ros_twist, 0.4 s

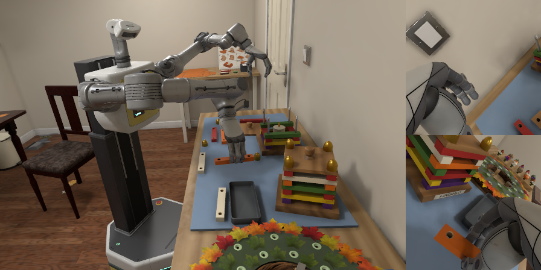R 638 -113 80, 0 0 -100, 61 -79 0, 19, tips 16 32 134, 25 67 135, 6 67 135, -12 66 132. L 545 425 260, 0 0 -100, -98 -17 0, 60, tips 12 -13 134, 25 -89 136, 7 -89 136, -11 -89 132. Base. Camera 954 -881 558, -46 78 -42, 88 47 -8

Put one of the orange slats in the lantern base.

right_twist: {linear: {x: 0.014, y: 0.121, z: 0.100}, angular: {x: 0.01, y: 0.01, z: 0.69}}
right_gripper: {position: 0.004}
right_thumb: {thumb_x: 0.000, thumb_y: 0.000, thumb_z: 0.000}
right_index: {index_x: 0.000, index_y: 0.000, index_z: 0.000}
right_middle: {middle_x: 0.000, middle_y: 0.000, middle_z: 0.000}
right_ring: {ring_x: 0.000, ring_y: 0.000, ring_z: 0.000}
left_twist: {linear: {x: 0.000, y: 0.000, z: 0.000}, angular: {x: 0.00, y: 0.00, z: 0.00}}
left_gripper: {position: 0.061}
left_thumb: {thumb_x: 0.000, thumb_y: 0.000, thumb_z: 0.000}
left_index: {index_x: 0.000, index_y: 0.000, index_z: 0.000}
left_middle: {middle_x: 0.000, middle_y: 0.000, middle_z: 0.000}
left_ring: {ring_x: 0.000, ring_y: 0.000, ring_z: 0.000}
cmd_vel: {linear: {x: 0.000, y: 0.000}, angular: {z: 0.000}}
